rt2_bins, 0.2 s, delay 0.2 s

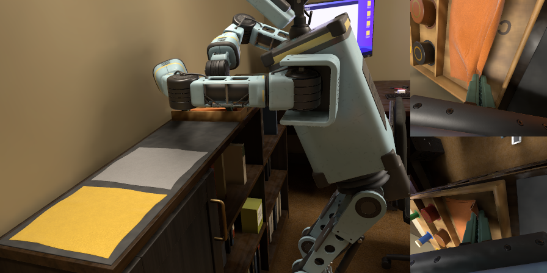R 369 -69 29, 0 -51 -86, 0 86 -51, 2. L 555 -67 28, 1 -50 -86, -1 86 -50, 2. Base. Camera -105 1283 429, 38 -86 -33, -92 -37 -10

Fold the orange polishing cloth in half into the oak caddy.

0 128 128 128 128 128 128 255 128 128 128 128 128 128 255 128 128 128
